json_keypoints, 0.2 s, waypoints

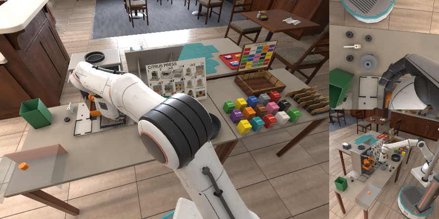R 480 564 253, 83 3 -55, -55 -3 -83, 57, tips 21 27 177, 33 105 178, 9 105 178, -14 57 93, -30 56 85. Base. Camera 15 186 827, 63 23 -74, 34 -94 0
{"arm": {"points": [379.7, 560.6, 319.9, 500.8, 565.1, 285.3, 458.3, 562.6, 221.5], "thumb": [20.7, 27.3, 176.8], "index": [33.3, 105.2, 178.5], "middle": [9.3, 105.5, 178.4], "ring": [-14.2, 57.2, 93.3], "little": [-30.1, 55.6, 85.1]}, "base": [0.0, 0.0, 0.000]}

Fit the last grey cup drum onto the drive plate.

{"arm": {"points": [405.6, 547.8, 312.0, 511.8, 535.6, 245.4, 454.1, 544.1, 195.8], "thumb": [20.8, 27.2, 176.8], "ring": [-14.2, 57.2, 93.0], "little": [-29.6, 55.6, 85.1]}, "base": [0.0, -0.1, 0.000]}
